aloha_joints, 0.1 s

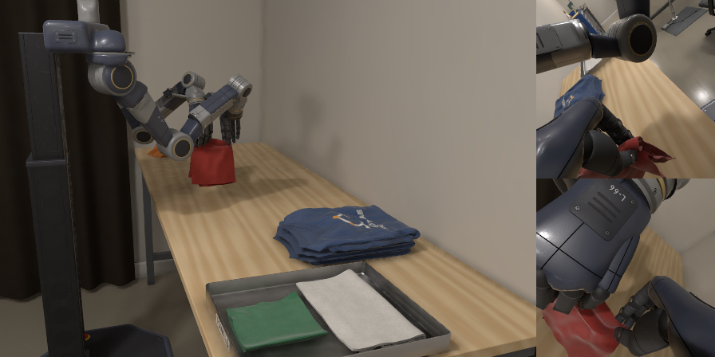R joints -27 46 7 76 30 -105 -57, 482 72 225, 0 0 -100, 0 100 0, 1, tips 14 33 124, 21 49 125, 4 50 126, -13 47 122, -27 49 109. L joints 37 37 -54 111 67 -102 -40, 367 65 223, 0 0 -100, 0 100 0, 2, tips 14 -32 125, 21 -50 125, 4 -48 126, -13 -48 122, -27 -49 109. Torso joints 680. Base. Camera 33 -1627 577, 33 91 -27, 94 -33 2
[0.639, 0.645, -0.947, 1.942, 1.177, -1.780, -0.694, 0.02, 0.014, -0.032, 0.125, 0.021, -0.050, 0.125, 0.004, -0.048, 0.126, -0.013, -0.048, 0.122, -0.027, -0.049, 0.109, -0.465, 0.810, 0.126, 1.319, 0.524, -1.829, -0.994, 0.02, 0.014, 0.033, 0.124, 0.021, 0.049, 0.125, 0.004, 0.050, 0.126, -0.013, 0.047, 0.122, -0.027, 0.049, 0.109, 0.680, 0.000, 0.000, 0.000]

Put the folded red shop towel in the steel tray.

[0.642, 0.644, -0.946, 1.940, 1.178, -1.780, -0.698, 0.00, 0.016, -0.048, 0.120, 0.020, -0.045, 0.123, 0.005, -0.044, 0.124, -0.012, -0.048, 0.122, -0.027, -0.049, 0.109, -0.465, 0.813, 0.125, 1.312, 0.522, -1.825, -0.996, 0.00, 0.016, 0.044, 0.121, 0.020, 0.042, 0.122, 0.004, 0.047, 0.123, -0.013, 0.047, 0.122, -0.027, 0.049, 0.109, 0.680, -0.019, -0.050, 0.000]
